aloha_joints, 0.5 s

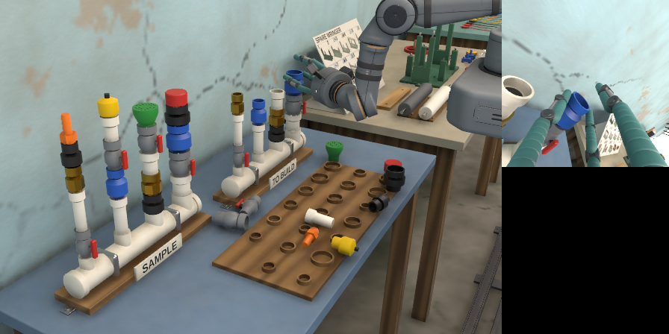R joints 87 -100 90 84 77 -107 120, 664 -224 1041, 87 -49 5, -4 2 100, 59. Torso joints 912. Base. Camera -55 1245 1504, 46 -78 -43, -86 -51 0
[1.510, -1.739, 1.569, 1.464, 1.336, -1.861, 2.091, 0.46, 0.912, 0.000, 0.000, 0.000]

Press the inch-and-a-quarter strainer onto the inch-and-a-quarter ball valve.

[1.517, -1.747, 1.538, 1.498, 1.330, -1.843, 2.083, 0.57, 0.912, 0.000, 0.000, 0.000]
